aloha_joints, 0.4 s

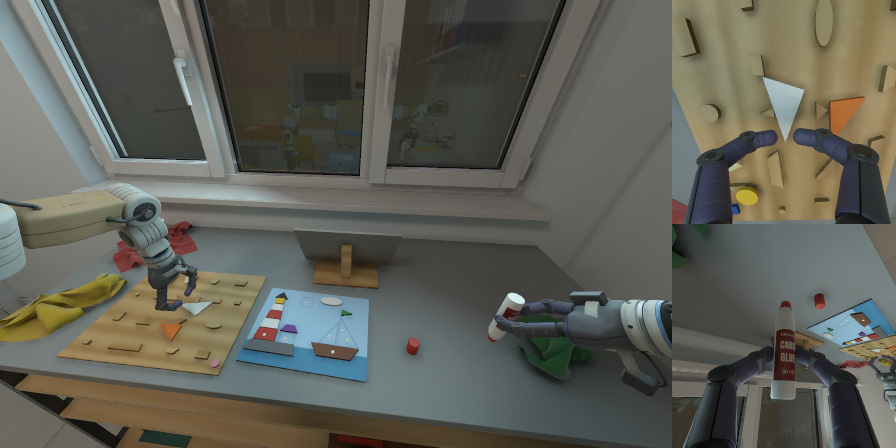R joints 110 65 -99 128 -49 -7 21, 443 -217 192, 51 48 -71, -68 73 0, 19, tips 0 -18 146, 0 18 146. L joints 104 57 -119 65 -72 14 104, 422 535 37, 4 -1 -100, -100 -8 -4, 16, tips 0 18 131, 0 -14 131. Torso joints 413. Base. Head 14 31. Camera 117 23 544, 83 21 -52, 25 -97 0
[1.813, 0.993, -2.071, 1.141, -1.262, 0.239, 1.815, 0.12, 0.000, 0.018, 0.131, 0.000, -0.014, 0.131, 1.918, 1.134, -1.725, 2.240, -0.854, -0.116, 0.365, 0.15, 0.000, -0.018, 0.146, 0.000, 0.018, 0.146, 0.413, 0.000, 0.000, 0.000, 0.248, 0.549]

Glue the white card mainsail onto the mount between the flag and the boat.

[1.791, 0.967, -1.991, 1.235, -1.330, 0.178, 2.140, 0.37, 0.000, 0.032, 0.131, 0.000, -0.031, 0.131, 1.918, 1.134, -1.724, 2.241, -0.854, -0.116, 0.366, 0.03, 0.000, 0.004, 0.137, 0.000, -0.014, 0.129, 0.413, 0.000, 0.000, 0.000, 0.247, 0.549]
